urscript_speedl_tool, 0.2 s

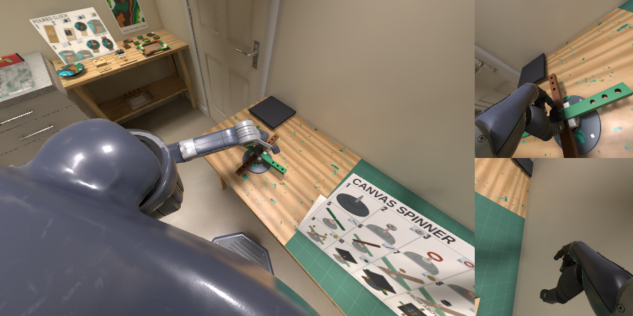R 754 344 85, 40 92 5, -13 0 99, 47, tips 15 5 124, 14 89 125, 6 44 74, -10 40 66, -21 39 59. L 99 586 420, -1 100 1, -56 0 -83, 17, tips 16 -24 124, 15 -68 125, 7 -44 69, -10 -40 61, -21 -40 55. Base. Head 34 57. Camera 677, 0 84 54, 100 0 0

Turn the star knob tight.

speedl(in_tool([0.000, 0.002, 0.000, 0.00, 0.00, 0.00]), a=5) # right
rq_move(131) # right
set_thumb([0.000, 0.000, 0.000]) # right
set_index([0.000, 0.000, 0.000]) # right
set_middle([0.000, 0.000, 0.000]) # right
set_ring([0.000, 0.000, 0.000]) # right
set_little([0.000, 0.000, 0.000]) # right
speedl(in_tool([-0.002, 0.002, 0.001, -0.01, 0.03, 1.87]), a=5) # left
rq_move(249) # left
set_thumb([0.000, 0.000, 0.000]) # left
set_index([0.000, 0.000, 0.000]) # left
set_middle([0.000, 0.000, -0.014]) # left
set_ring([0.000, 0.000, -0.008]) # left
set_little([-0.003, 0.005, -0.004]) # left
set_base([0.000, 0.000, 0.00])
set_head([0.00, 0.00])
